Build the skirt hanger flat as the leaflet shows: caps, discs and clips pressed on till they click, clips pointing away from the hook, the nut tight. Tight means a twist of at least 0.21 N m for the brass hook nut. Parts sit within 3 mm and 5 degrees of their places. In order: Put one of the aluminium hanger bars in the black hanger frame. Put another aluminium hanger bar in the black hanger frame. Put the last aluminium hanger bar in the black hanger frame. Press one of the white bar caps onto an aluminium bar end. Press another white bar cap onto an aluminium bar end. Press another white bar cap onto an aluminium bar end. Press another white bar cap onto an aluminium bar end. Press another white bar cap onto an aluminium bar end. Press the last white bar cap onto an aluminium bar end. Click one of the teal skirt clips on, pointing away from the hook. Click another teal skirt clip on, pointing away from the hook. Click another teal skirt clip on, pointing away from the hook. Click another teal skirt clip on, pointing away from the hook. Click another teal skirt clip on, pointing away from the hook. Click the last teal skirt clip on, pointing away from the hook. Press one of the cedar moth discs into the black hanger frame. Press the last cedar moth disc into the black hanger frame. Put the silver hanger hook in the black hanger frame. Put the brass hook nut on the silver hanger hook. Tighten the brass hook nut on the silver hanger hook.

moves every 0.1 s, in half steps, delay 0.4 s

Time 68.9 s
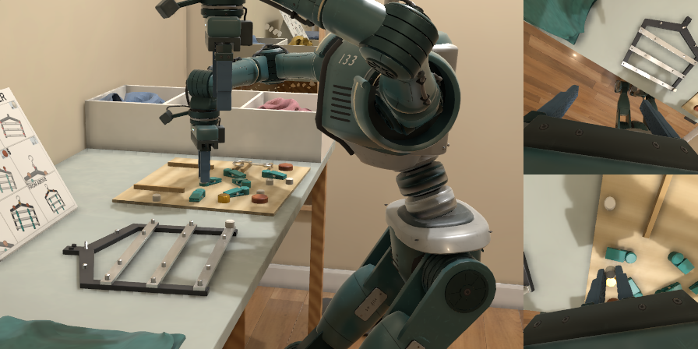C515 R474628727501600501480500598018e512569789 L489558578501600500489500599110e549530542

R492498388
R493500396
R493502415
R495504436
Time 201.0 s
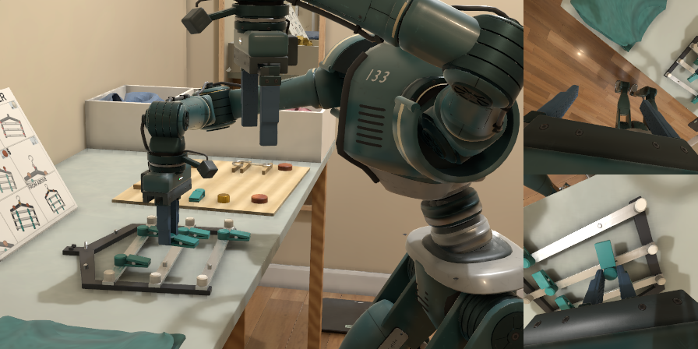C515 R463629618502600500473500404023e481579689 L503558519501600500480500598110e566530490

hold
R500500500
hold
hold
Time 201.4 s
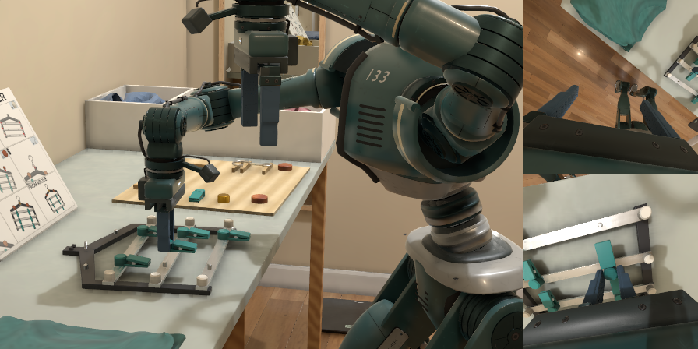C515 R463631615502600500488500401023e480579687 L503558520501600500480500598110e566530490

R497512499500502500500
R494524500500504500500
R496528500
R500524500
R500520500
R500518500
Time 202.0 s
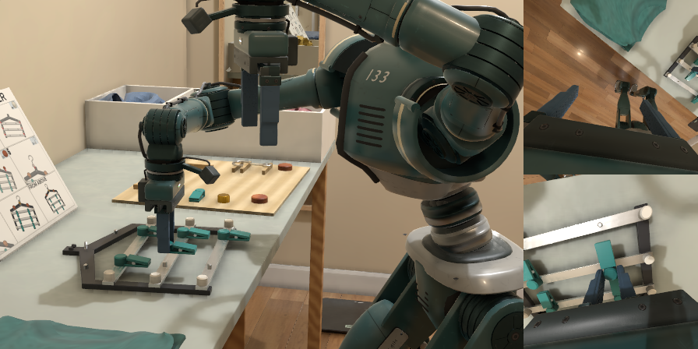C515 R463631615501600500488500401023e480579687 L503558520501600500480500598110e566530490

R500528500
R499530498
R500526500
R500524500
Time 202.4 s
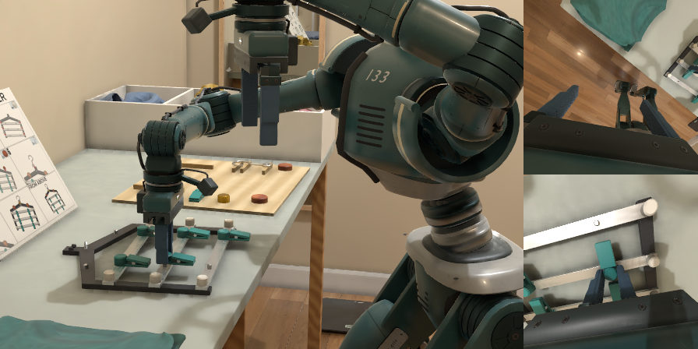C515 R462637615501600500486500401023e481581686 L503558520501600500480500598110e566530490

R500516500
R500506500
R500496500
R500488500
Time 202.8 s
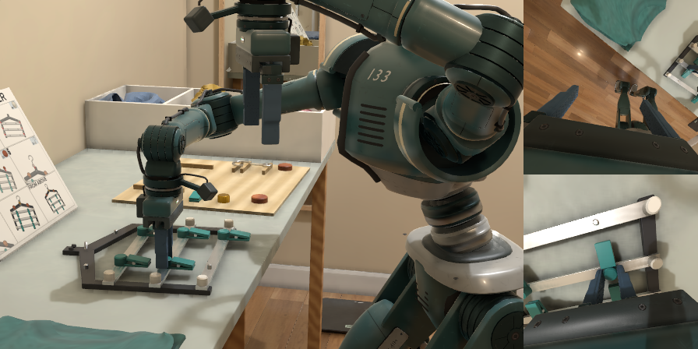C515 R462639615501600500487500401023e481583686 L504558520500600500480500598110e566530490

hold
R500490500
hold
R500494500
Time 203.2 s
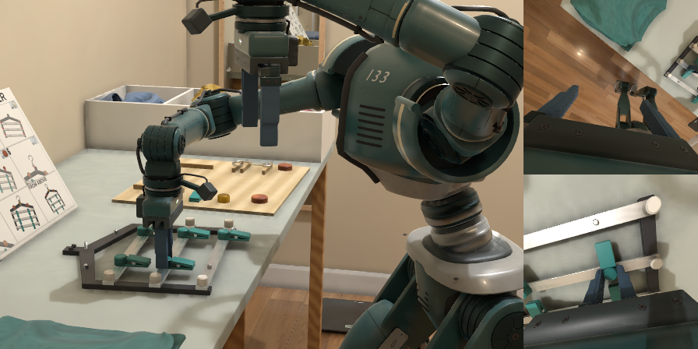C515 R462639615502600500487500401023e481583686 L503558519501600500480500598110e566530490

hold
hold
hold
R500502500
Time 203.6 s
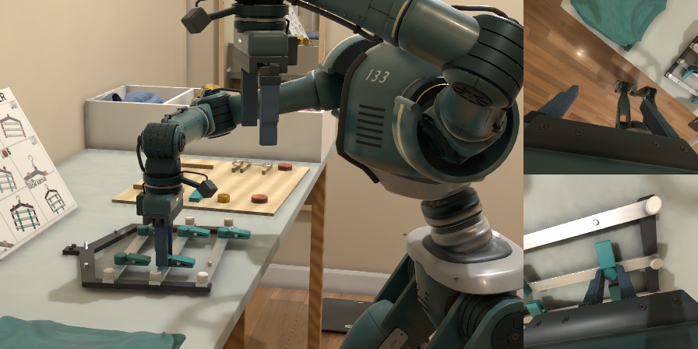C515 R462637615501600499487500401023e481582687 L503558520501600500480500598110e566530490

R500506500502500499511
hold
hold
hold
hold
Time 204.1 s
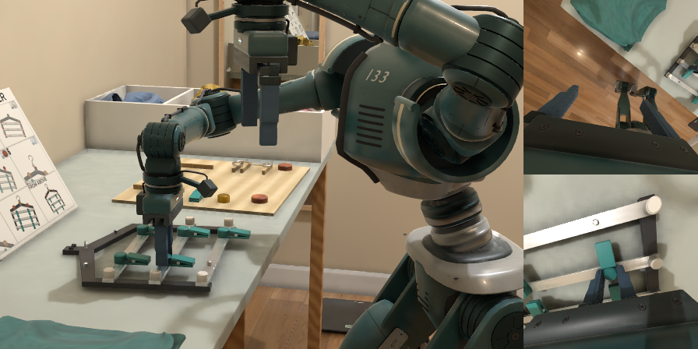C515 R462637615501600499486500401023e481582687 L503558520501600500480500598110e566530490

R500492500
R501480502
R502464506500502500500
R501458515501506502505
R502466527500514500500
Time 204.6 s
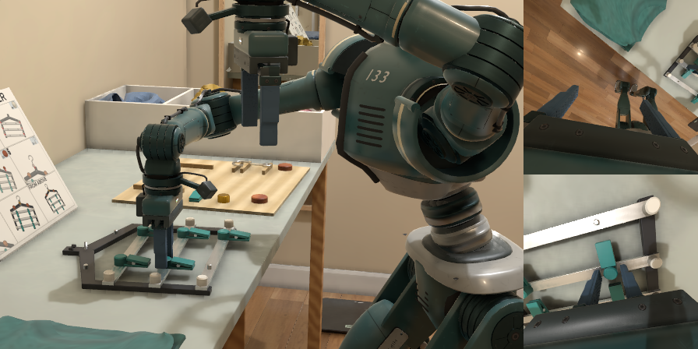C515 R462638615502600500487500401034e481582686 L503558520501600500480500598110e566530490

R504484544500520500500
R504496562500528500500
R506500577500534500500
R506500594500538500500
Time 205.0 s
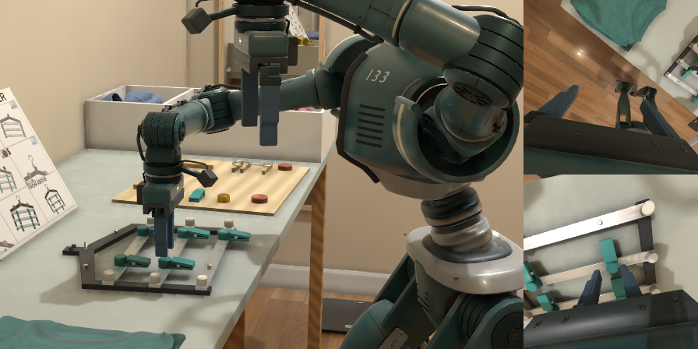C515 R462632616501600500485500401035e480580688 L503558520501600500480500598110e566530490

R506502607500540500500e542486595
R507502615500540500500e551482596
R510502616501540497500
R510502616501538497500
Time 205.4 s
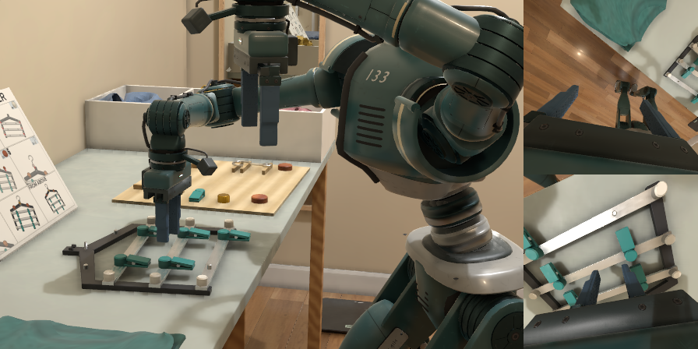C515 R463629628501600500466500406039e484579699 L503558520501600500480500598110e566530490

R508500617502538499500
R508500617500540500500
R507502615500540500500
R508502617500540500500
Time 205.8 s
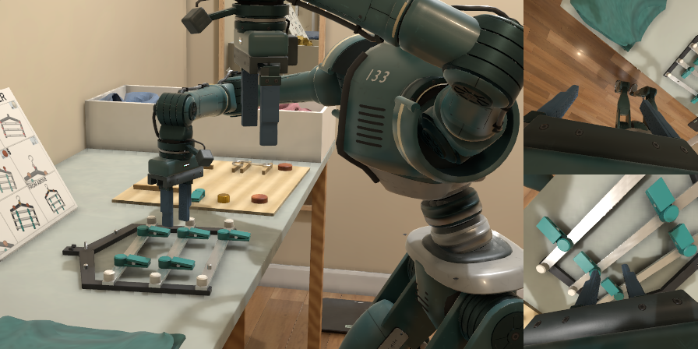C515 R465629651501600500441500419039e494577719 L503558520501600500480500598110e566530490

R507502615500538500500
R507502615502538499500
R507502615502540499500
R508502617500540500500
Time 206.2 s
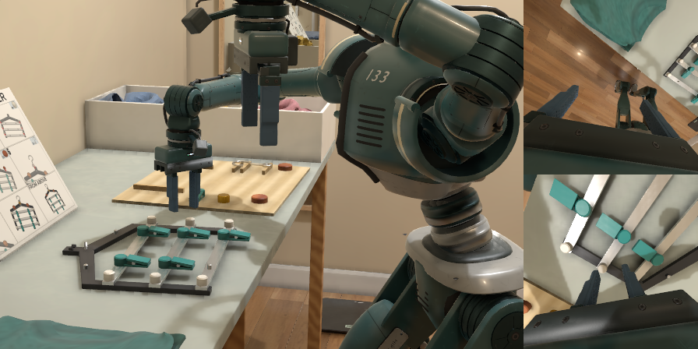C515 R467629676501600500421501439039e510572735 L503558520501600500480500598110e566530490

R507500615500540500500
R508500612500540500500
R505502605500538500500
R506502594500538500500
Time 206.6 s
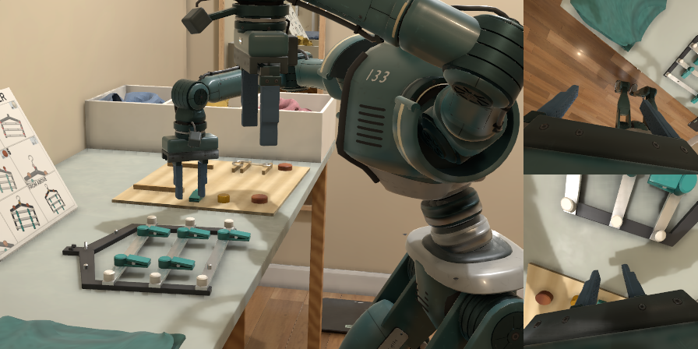C515 R469630700501600501407501464039e526566745 L503558520501600500480500598110e566530490

R506502577500538500500
R506500560502534499500
R503502542502528499500
R501506525500520500500
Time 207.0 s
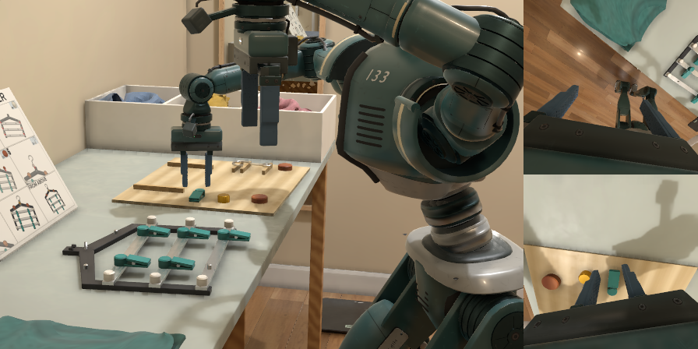C515 R470629723500600501400500491039e538560748 L503558520501600500480500598110e566530490

R500512513500512500500
hold
hold
hold
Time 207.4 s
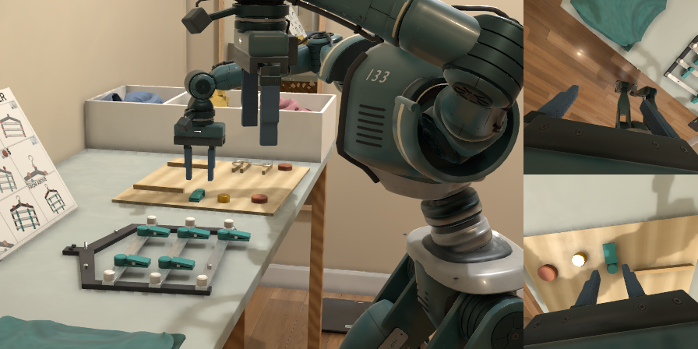C515 R472629736500600501401500514039e542557749 L503558520501600500480500598110e566530490

hold
hold
R498516501
R498534501
R500542500
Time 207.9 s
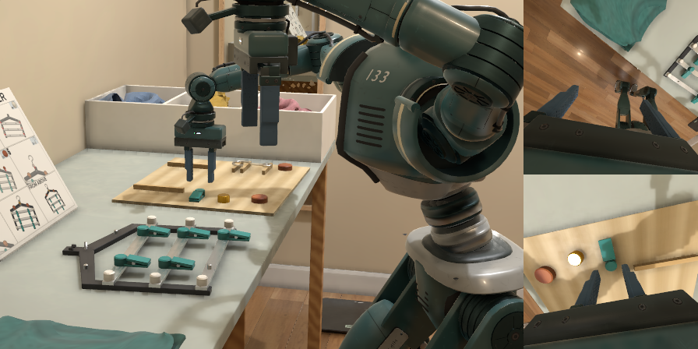C515 R472631738500600501402500521039e542557749 L503558520501600500480500598110e566530490

R500534500
R500520500
hold
hold
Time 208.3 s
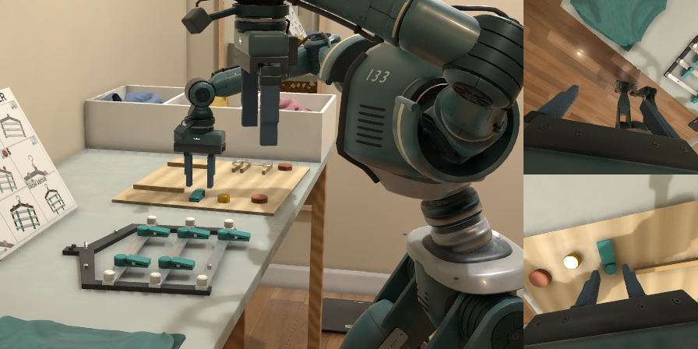C515 R471635738500600501402500521039e541558749 L503558520501600500480500598110e566530490

R500500500500500500474
hold
hold
hold
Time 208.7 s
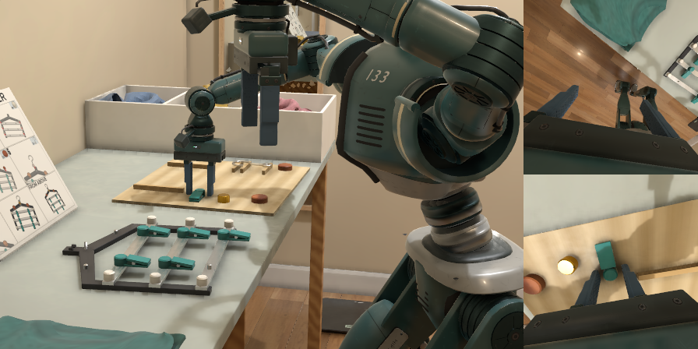C515 R472639739500600501402500521039e540559749 L503558520501600500480500598110e566530490

R500498500
R500488500
R500476500
R501460497500498500500
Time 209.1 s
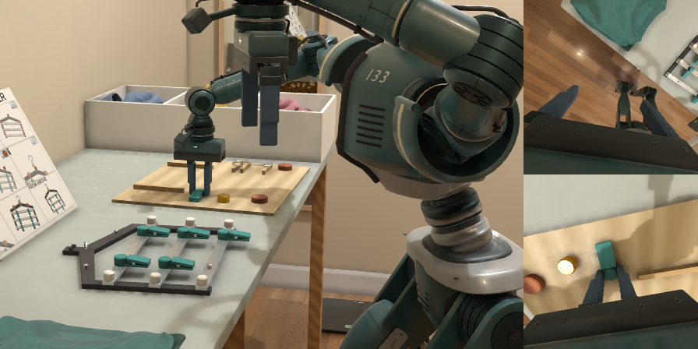C515 R472639739500600501402500521023e540559749 L503558520501600500480500598110e566530490

R503450492500496500500
R504458477500488500500
R504478460500480500500
R505492438500470500500
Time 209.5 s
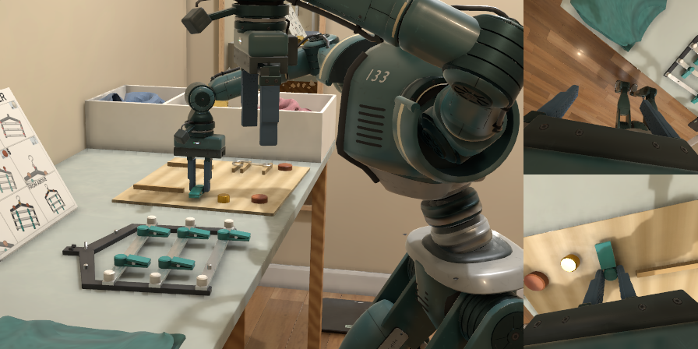C515 R472636738500600501402500521023e541558749 L503558520501600500480500598110e566530490

R508496420500464500500
R510498402499462498500
R513500393499462498500
R513500386500460500500
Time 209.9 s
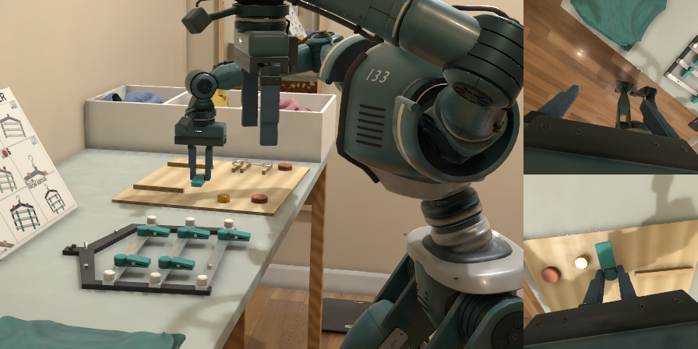C515 R472629732500600501401500510023e543557749 L503558520501600500480500598110e566530490

R512500384500460500500
R511498382500460500500e435532482
R511498382499460498500e428532474
R510498385500460500500e423532465
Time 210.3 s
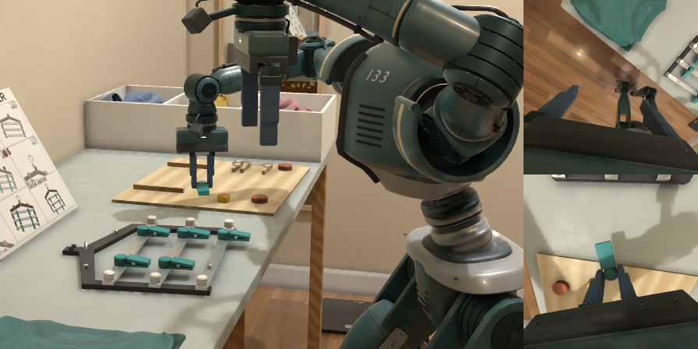C515 R474628712501600501401501483023e538560748 L503558520501600500480500598110e566530490

R512500384500460500500e417534455
R512500384498462501500
R512498384497462499500
R512498384499460498500
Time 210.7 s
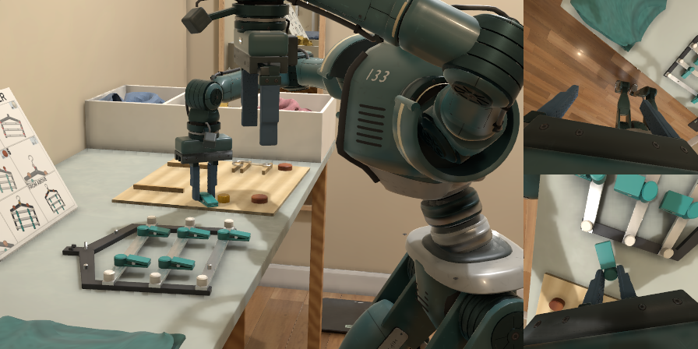C515 R476628687501600501411501455023e525566744 L503558520501600500480500598110e566530490

R510498385500460500500
R510500385500460500500
R512500384498460501500
R511500382498460501500
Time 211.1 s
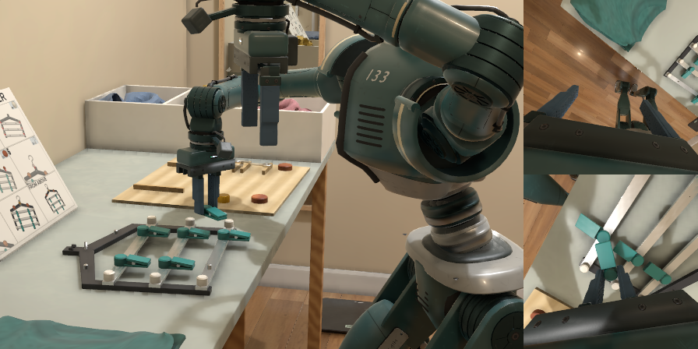C515 R478628663501600500426501432023e508573733 L503558520501600500480500598110e566530490

R511498387498462501500
R509498398500462500500
R508500414500462500500
R506502431498464501500
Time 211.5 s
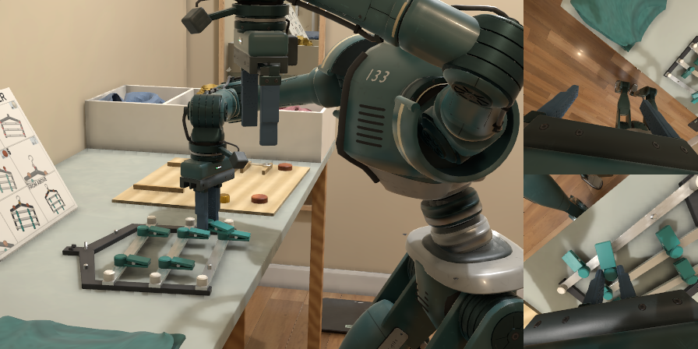C515 R480629638502600501449501414023e491580714 L503558520501600500480500598110e566530490

R504504449498468501500
R504510471498478501500
R501514487500488500500
R500510496
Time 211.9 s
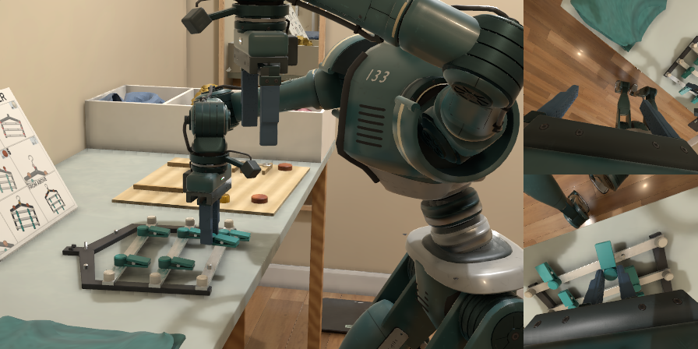C515 R482629618502600501475501403023e482582693 L503558519501600500480500598110e566530490

hold
hold
hold
hold
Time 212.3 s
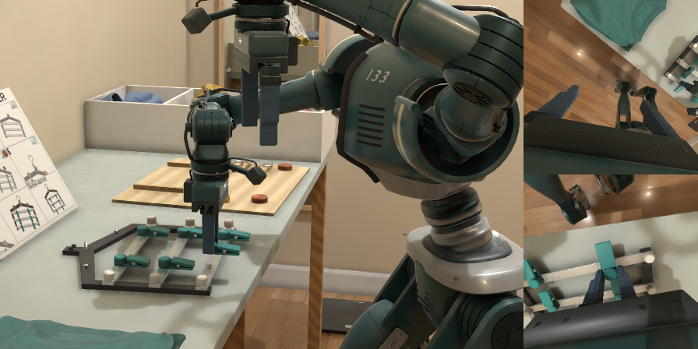C515 R482631613501600501488501401023e481582686 L503558520501600500480500598110e566530490

R500514500
R499526498500502500500
R497528499e502506499
R498522501500502500500
R500518500
R500518500
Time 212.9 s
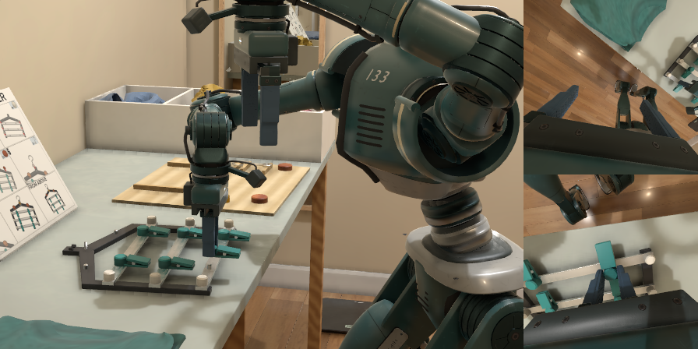C515 R482633612502600501488501401023e481583686 L503558520501600500480500598110e566530490

R502526499
R499528498
R500528500
R500526500499500498500
